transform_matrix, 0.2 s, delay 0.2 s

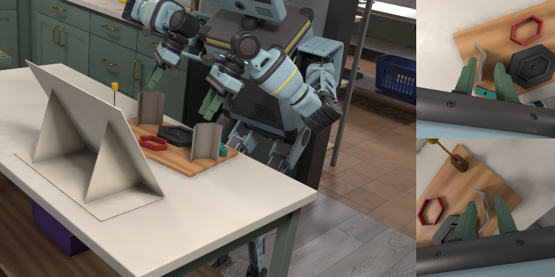R 562 -67 145, 34 -27 -90, -62 -78 0, 28. L 632 202 148, 35 -23 -91, -52 -85 1, 28. Camera 1719 972 640, -76 -52 -39, -60 79 11
right matrix: 0.705 -0.622 0.341 0.562 -0.562 -0.783 -0.267 -0.067 0.433 -0.003 -0.901 0.145; gripper: 0.028
left matrix: 0.774 -0.525 0.354 0.632 -0.474 -0.851 -0.226 0.202 0.419 0.007 -0.908 0.148; gripper: 0.028

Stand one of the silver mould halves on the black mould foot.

right matrix: 0.713 -0.615 0.336 0.563 -0.554 -0.788 -0.267 -0.064 0.429 0.004 -0.903 0.110; gripper: 0.020
left matrix: 0.775 -0.526 0.350 0.632 -0.478 -0.851 -0.218 0.203 0.412 0.002 -0.911 0.110; gripper: 0.018
